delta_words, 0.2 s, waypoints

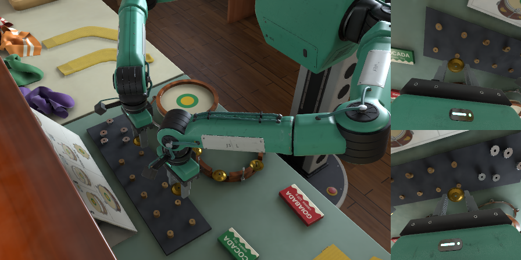R -172 788 757, 0 100 -1, -51 1 86, 42. L -54 788 582, -2 100 0, -63 -1 77, 42. Base. Camera 877, -1 71 71, 100 1 0

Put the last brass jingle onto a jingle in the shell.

R right 53 up 5 away 24 cw 3 tipright 1 close 6 L right 50 up 4 away 29 ccw 3 tipright 1 close 8 B500500500
